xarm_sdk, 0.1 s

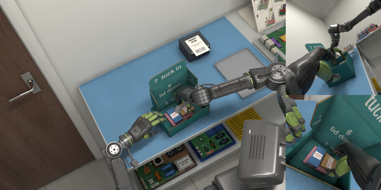R 520 52 912, 1 0 -100, 98 18 1, 58, tips 15 8 124, 21 82 125, 4 81 125, -13 82 122, -27 78 110. L 458 198 939, 19 -76 -63, -17 60 -78, 64, tips 15 -9 124, 21 -87 125, 4 -88 125, -12 -89 122, -27 -83 110. Base. Camera -218 365 2231, 55 -11 -83, -38 -92 -13
right.set_servo_cartesian([519.5, 51.9, 911.9, 179.2, -0.1, 100.1])
right.set_gripper_position(515)
right.move_thumb(14.9, 8.4, 124.4)
right.move_index(21.1, 81.5, 125.0)
right.move_middle(3.5, 81.4, 125.5)
right.move_ring(-12.6, 81.6, 121.8)
right.move_little(-27.5, 78.0, 109.6)
left.set_servo_cartesian([458.1, 198.0, 938.7, -128.7, -0.5, -165.4])
left.set_gripper_position(566)
left.move_thumb(15.0, -8.9, 124.2)
left.move_index(20.8, -87.3, 125.4)
left.move_middle(4.1, -88.3, 125.4)
left.move_ring(-12.4, -88.7, 121.7)
left.move_little(-27.0, -82.8, 109.6)
base.move(0.0, 0.0, 0.0)

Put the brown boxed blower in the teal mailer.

right.set_servo_cartesian([502.8, 46.8, 945.1, 179.2, -0.1, 100.1])
right.set_gripper_position(593)
right.move_thumb(15.0, 5.3, 124.4)
right.move_index(21.2, 87.2, 125.0)
right.move_middle(3.5, 87.7, 125.5)
right.move_ring(-12.6, 87.4, 121.7)
right.move_little(-27.4, 87.0, 109.5)
left.set_servo_cartesian([458.4, 197.0, 938.0, -128.3, -0.2, -165.3])
left.set_gripper_position(370)
left.move_thumb(15.0, -21.5, 124.2)
left.move_index(20.8, -75.3, 125.4)
left.move_middle(4.1, -76.4, 125.4)
left.move_ring(-12.4, -76.9, 121.6)
left.move_little(-27.1, -72.7, 109.5)
base.move(-0.1, 0.2, 0.0)
